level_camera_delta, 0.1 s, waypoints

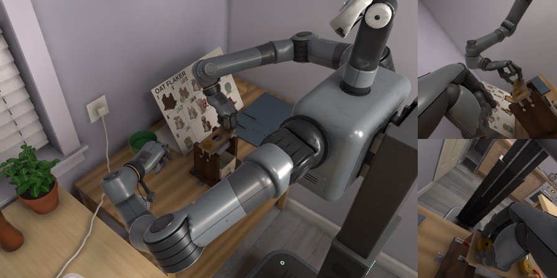R 64 897 1002, 0 100 0, 67 -1 -74, 22, tips 17 28 124, 25 66 125, 6 66 125, -13 40 66. L -130 845 790, 33 74 58, -36 67 -65, 0, tips 23 -44 80, 24 -48 124, 6 -44 75, -13 -40 67. Base. Camera 1090, 0 69 72, 100 0 0

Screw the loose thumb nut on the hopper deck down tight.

R501500501500501500482t502521492i499489496m500490496r500500498 L501500501500499500500t500499500i500501500m500501500r500501499 B500500499
